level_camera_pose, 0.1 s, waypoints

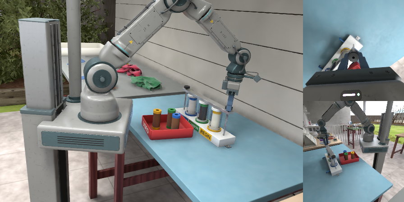R 367 379 1049, -1 100 1, -31 0 -95, 31. Base. Camera 557, 3 34 94, 100 -7 0
R592595512499600501469500405031 B500500500

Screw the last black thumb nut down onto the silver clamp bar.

R592595512499600501426500433026
